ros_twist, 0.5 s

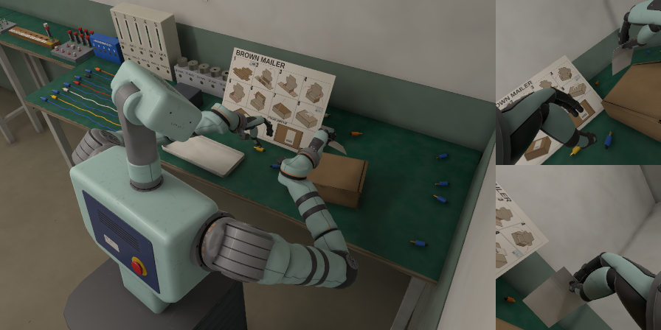R 610 -114 203, 83 -3 -56, 56 -1 83, 0, tips 13 37 103, 18 44 104, 3 43 105. L 531 74 166, 23 -26 -94, -97 1 -24, 40, tips 13 -11 105, 18 -63 105, 4 -64 105. Base. Camera -262 -565 1037, 53 48 -70, 63 -77 -5

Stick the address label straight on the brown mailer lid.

right_twist: {linear: {x: -0.006, y: -0.008, z: -0.009}, angular: {x: 0.01, y: -0.01, z: 0.25}}
right_gripper: {position: 0.000}
right_thumb: {thumb_x: 0.000, thumb_y: 0.000, thumb_z: 0.000}
right_index: {index_x: 0.000, index_y: 0.000, index_z: 0.000}
right_middle: {middle_x: 0.000, middle_y: 0.000, middle_z: 0.000}
left_twist: {linear: {x: 0.074, y: -0.046, z: 0.009}, angular: {x: -0.34, y: 0.07, z: -0.01}}
left_gripper: {position: 0.023}
left_thumb: {thumb_x: 0.000, thumb_y: -0.014, thumb_z: 0.000}
left_index: {index_x: 0.000, index_y: 0.012, index_z: 0.000}
left_middle: {middle_x: 0.000, middle_y: 0.016, middle_z: 0.000}
cmd_vel: {linear: {x: 0.000, y: 0.000}, angular: {z: 0.000}}
